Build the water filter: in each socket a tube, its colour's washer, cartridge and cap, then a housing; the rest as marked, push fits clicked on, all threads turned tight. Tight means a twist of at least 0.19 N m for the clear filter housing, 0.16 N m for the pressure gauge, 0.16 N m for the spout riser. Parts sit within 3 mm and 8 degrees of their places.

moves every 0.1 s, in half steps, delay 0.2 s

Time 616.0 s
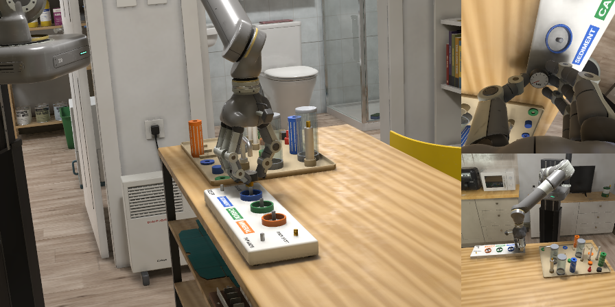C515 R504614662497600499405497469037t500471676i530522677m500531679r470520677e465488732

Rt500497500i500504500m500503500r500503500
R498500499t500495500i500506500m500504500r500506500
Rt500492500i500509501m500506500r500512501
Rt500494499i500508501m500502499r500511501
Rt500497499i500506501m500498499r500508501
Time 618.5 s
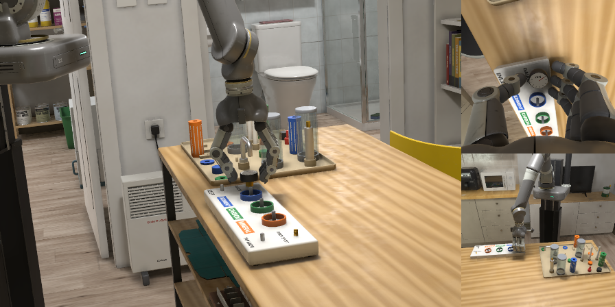C515 R503614661503600500598497520048t500464676i530534678m500534678r470534678e460460692

R499500497502388501500
R498500499502390501500t500506500i500494500m500495500r500494500
R500500500500400500500t500510500i500490500r500490500
R502500501500416500500t500505500i500495500m500495500r500495500e494500472
R503500499500438500500t500505500i500495500m500495500r500495500
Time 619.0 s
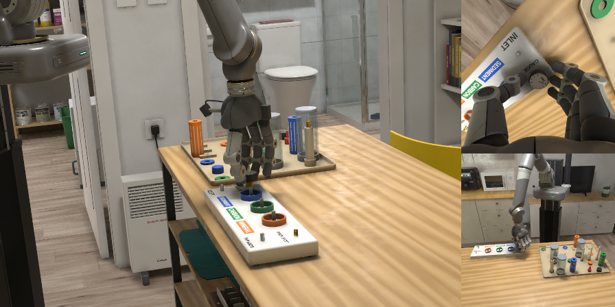C515 R503614661501600502531497595040t500468676i530529678m500531678r470529678e457459678

R500500500500462500500i500499500m500498499r500499500
R499500502500484500500t500519493i500491497m500490497r500491497
R500500500500504500500t500532486i500484495m500482495r500484495
R500500500500522500500t500533485i500484495m500481494r500484495
R498498503500544500500t500529487i500490497m500479494
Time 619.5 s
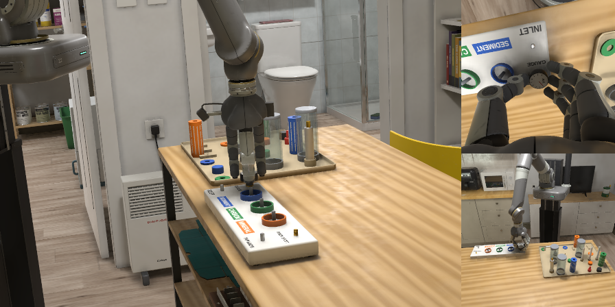C515 R503615661500600502500498600034t500474675i530518675m500530678r470518675e457459675

R498498506500570500500t500523491i500498500m500480495r500498500
R498498506500590500500t500517494i500504502m500482496r500503502
R500498507500604500500t500511497i500507503m500485497r500507503e511500553
R500498507500612500500t500507498i500508503m500488498r500508503
R501500506499616502500t500504499i500507502m500490498r500507502
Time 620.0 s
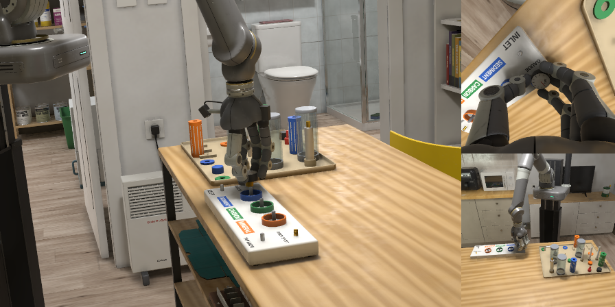C515 R502615660502600503564497577034t500475675i530513675m500532679r470512675e458459681

R502500504499618502500t500503499i500506502m500491499r500506502
R502500504498618499500t500502499m500492498
R501500503498616499500t500504499m500491498e512520573
R501500503500614500500t500506498m500491498
R502500501500612500500t500508497i500499499m500490497r500499499
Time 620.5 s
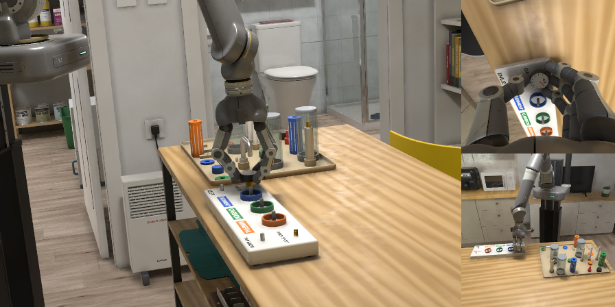C515 R502614662503600500597497477036t500472676i530521677m500531679r470521678e461462699

R502500501500612500500
R502500501499612502500t500509497i500498499m500489497r500498499
R501500498499612502500t500511497i500498500m500488498r500498500e508544568
R501500498500610500500t500513496i500497499m500487497r500497499
R501500498500608500500
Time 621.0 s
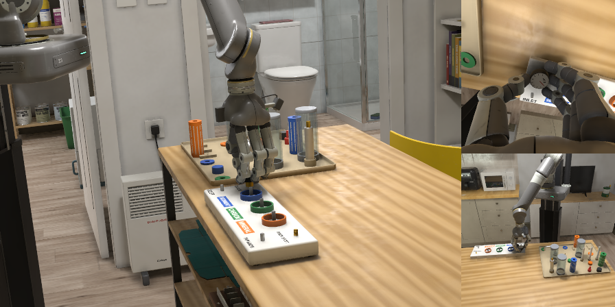C515 R503615662500600497526497403035t500473675i530519677m500531678r470519677e464471717

R499500497500608500500t500511497i500499500r500499500
R499500497500608500500t500510497i500501500m500489497r500501500e503544543
R498500496500606500500t500509498i500502501r500502501
R498500496500600500500t500508498m500490498
R497500498500590500500t500506498m500493498
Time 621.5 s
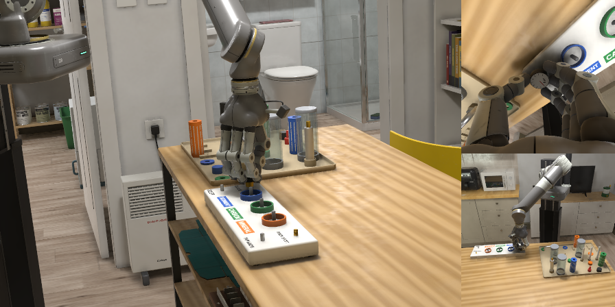C515 R504614662498600498430497429035t500473676i530518676m500531679r470518676e465483729

R497500498500570500500t500502500i500499500m500498500r500499500
R497502498500548500500t500499500i500500499m500501500r500500499
R497502501500524500500t500498500i500502500m500502500r500502500e500514507
Rt500497500i500504500m500503500r500504500
Rt500496499i500505500m500504499r500505500
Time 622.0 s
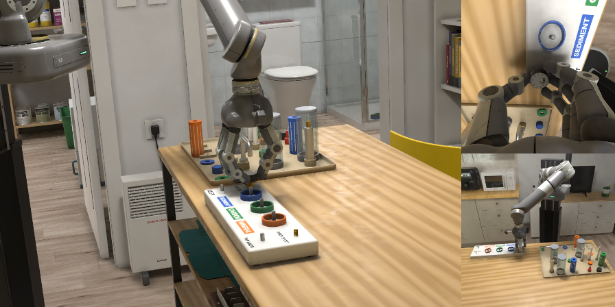C515 R504615662498600499402498478038t500471676i530519676m500532679r470519676e465490733

R498500499t500493499i500511501m500505499r500512501
Ri500511501m500501499r500511501
Rt500496500i500509501m500499500r500509501
Ri500505501m500498500
R500500500500490500500
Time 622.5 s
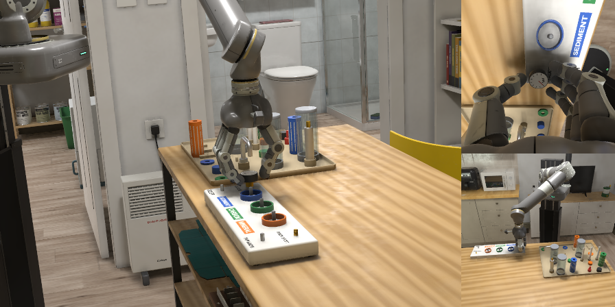C515 R503615662498600499402498478049t500464676i530531677m500536678r470531677e465490733

R500500500500474500500
R498500499500452500500
R497500501500428500500
R497498501500410500500
R498498499499400502500e499464473
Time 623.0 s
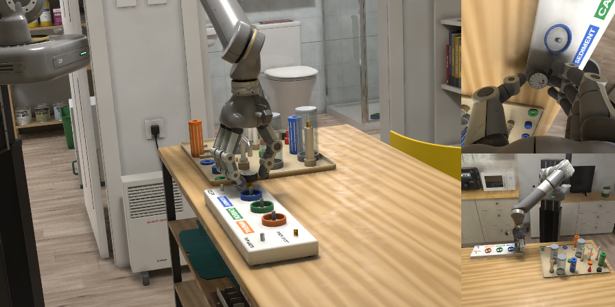C515 R503615662498600499417498445048t500464676i530533678m500535678r470533678e465485730

R498500499499394502500
R499500502500392500500
R500498500500392500500e496460459
R498498499500392500500
R499500502502392501500
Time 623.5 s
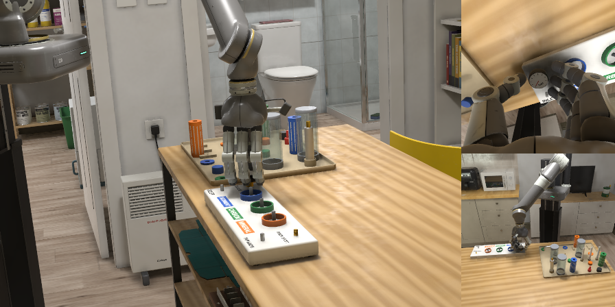C515 R503615661500600497502497400048t500464676i530534678m500535678r470533678e464474720

R498500499502390501500
R499500497500388500500
R498498499500388500500e492470440
R498498499500388500500
R500500500500386500500
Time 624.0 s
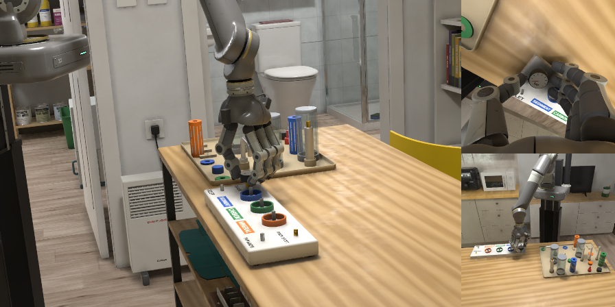C515 R503615661502600498589497454048t500464676i530534678m500535678r470533678e462464704

R501500498500386500500
R501498498500388500500
R498500499502388501500e491492448
R501500498502388501500
R501500498500390500500t500505500i500495500m500494500r500495500
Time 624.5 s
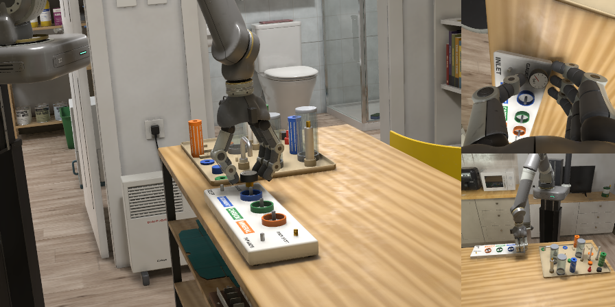C515 R503615661502600502581497558048t500464676i530534678m500535678r470533678e460460687

R501500498500398500500t500510500m500489500r500491500
R500500500500414500500t500506500i500495500m500495500r500496500
R500500500500438500500t500505500i500495500m500501500r500496500
R500500500500460500500t500499500i500495500r500497500
R499500502500480500500t500510497i500496499m500492498r500495499
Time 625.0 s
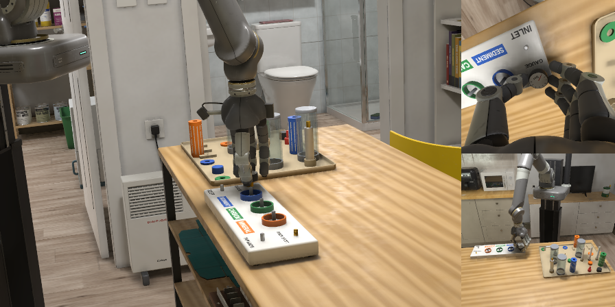C515 R503615661500600503507497600038t500470676i530528678m500530679r470527678e457459676

R500500500500500500500t500526490i500489496m500483495r500489496
R500500500500522500500t500538482i500483494m500477493r500483494
R499500502500542500500t500533484i500487495r500487495
R499498504500566500500t500529487i500493498m500475493r500493498e506500530
R498498506500588500500t500522491i500501501m500477495r500501501
